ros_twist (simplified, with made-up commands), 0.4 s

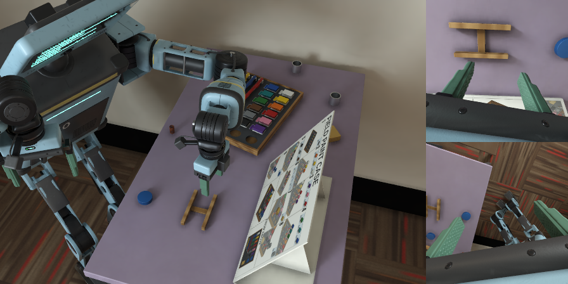R 403 -202 325, 0 0 -100, -52 -85 0, 110. L 538 164 103, 0 0 -100, -30 96 1, 69. Base. Camera 1104 -383 1060, -50 49 -71, 70 71 -1

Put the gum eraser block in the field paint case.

right_twist: {linear: {x: 0.000, y: 0.000, z: 0.000}, angular: {x: 0.00, y: 0.00, z: 0.00}}
right_gripper: {position: 0.110}
left_twist: {linear: {x: 0.000, y: 0.000, z: 0.000}, angular: {x: 0.00, y: 0.00, z: 0.00}}
left_gripper: {position: 0.069}
cmd_vel: {linear: {x: 0.016, y: 0.143}, angular: {z: 0.134}}
